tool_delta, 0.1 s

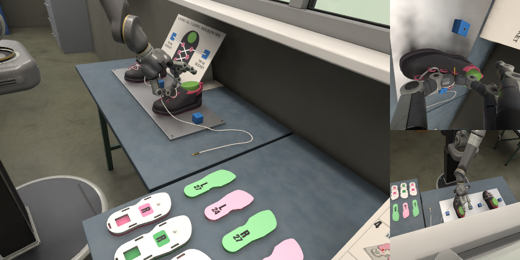R -46 425 869, 54 80 26, 53 -56 63, 0, tips 0 -13 157, 30 97 175, 0 8 160, -30 97 175. Base. Camera 532, 5 58 81, 100 -9 0

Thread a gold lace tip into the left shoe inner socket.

R501500499t500499500i500500500m500501500r500499500
